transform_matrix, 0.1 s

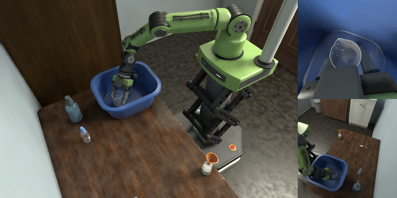R 554 -159 38, 51 31 -80, 52 -86 0, 55. Camera 760 596 925, -30 -58 -76, -87 49 -3
matrix: 0.686 0.516 0.514 0.554 0.410 -0.857 0.313 -0.159 0.601 -0.004 -0.799 0.038; gripper: 0.055

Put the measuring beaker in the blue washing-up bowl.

matrix: 0.686 0.516 0.514 0.554 0.411 -0.857 0.311 -0.159 0.601 -0.002 -0.800 0.038; gripper: 0.080
